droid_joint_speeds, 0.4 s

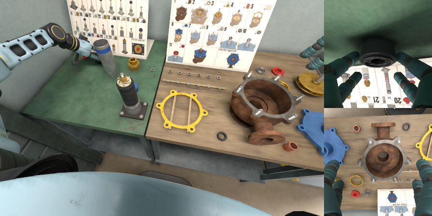R joints 136 61 -102 99 -62 115 132, 402 -299 1120, 0 0 -100, 0 100 0, 112, tips 19 -66 131, 19 66 131, -19 66 131, -19 -66 131. L joints 87 65 -100 64 115 -43 -123, 642 462 853, 60 -22 -77, 34 94 0, 52, tips 18 34 131, 19 -34 131, -19 -34 131, -19 34 131. Torso joints 603. Base. Camera 121 15 1289, 52 11 -85, 21 -98 0

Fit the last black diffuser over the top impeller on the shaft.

[0.00, 0.00, 0.00, 0.00, 0.00, 0.00, 0.00, 0.00, 0.000, 0.000, 0.000, 0.000, 0.000, 0.000, 0.000, 0.000, 0.000, 0.000, 0.000, 0.000, 0.00, 0.00, 0.00, 0.00, 0.00, 0.00, 0.00, 0.68, 0.000, -0.002, -0.003, 0.000, 0.008, -0.004, 0.000, 0.011, -0.003, 0.000, -0.011, -0.003, 0.000, 0.000, 0.000, 0.000]
